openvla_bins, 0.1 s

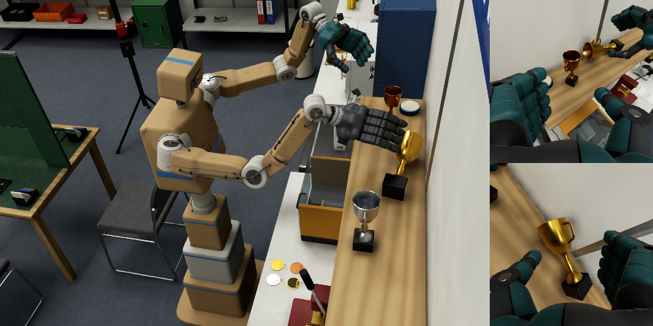R 470 -88 1594, 91 34 22, 24 -2 -97, 115, tips 0 -72 180, 43 69 184, 14 69 184, -14 69 184, -43 69 184. L 425 -398 1843, 60 77 -21, -77 49 -40, 88, tips 0 58 180, 43 -56 184, 14 -56 184, -14 -56 184, -43 -56 184. Camera 1794, -12 -74 -66

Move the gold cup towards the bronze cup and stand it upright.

130 127 131 120 123 127 190 128 128 128 128 128 128 128 128 128 128 128 128 128 128 128 128 128 128 128 128 128 145 128 128 128 128 128 128 128 128 128 128 128 128 128 128 128
